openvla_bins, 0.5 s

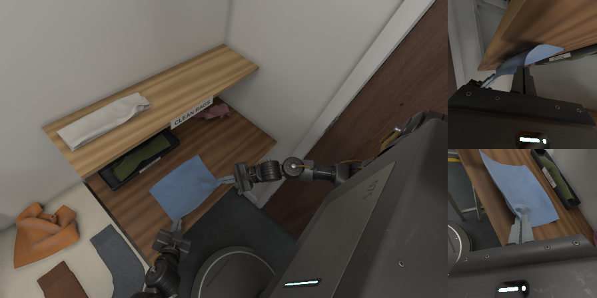R -9 131 885, -91 22 36, -27 -96 -9, 2. L -167 267 768, -1 -42 91, -86 -46 -22, 2. Camera 868, 13 -56 -82

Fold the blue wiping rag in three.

147 160 139 115 136 119 1 147 160 138 114 138 123 0
